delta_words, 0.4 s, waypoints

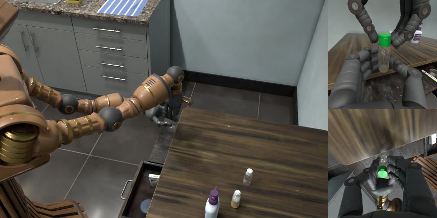R 38 1069 1145, 0 100 1, -52 0 -86, 23, tips 0 -21 145, 23 19 147, 0 19 147, -23 20 147. L 25 1122 1155, 80 0 -59, -59 0 -80, 20, tips 0 23 144, 23 -15 146, 0 -14 146, -23 -12 146. Camera 1931, -1 67 74, 100 1 0

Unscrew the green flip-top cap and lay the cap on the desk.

R down 1 away 1 tipnear 1 close 23t500509500i500492500m500497499r500492500 L tipaway 0 close 15t500471486i500518493m500517493r500517493
